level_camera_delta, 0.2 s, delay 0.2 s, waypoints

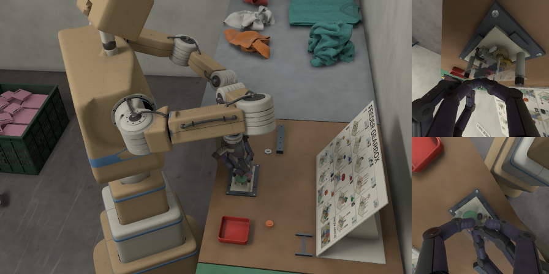R 19 1128 1093, 0 100 0, -67 0 74, 16, tips 0 -17 130, 0 16 130. L 46 1132 1112, 13 63 -77, 89 28 37, 0, tips 0 7 144, 0 -4 145. Base. Camera 1196, -4 66 75, 100 7 0

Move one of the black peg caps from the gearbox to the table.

R500506500501501500501t500500500i500500500 L499501500501500499503t500505502i500497502 B501500501
